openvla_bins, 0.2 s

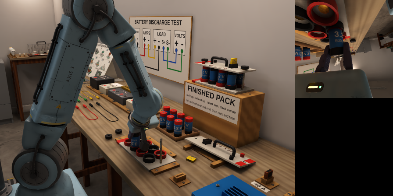R -56 135 918, -30 64 71, -85 15 -50, 30. Camera 467, 0 -96 -29

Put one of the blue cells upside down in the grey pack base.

128 128 128 128 128 128 160
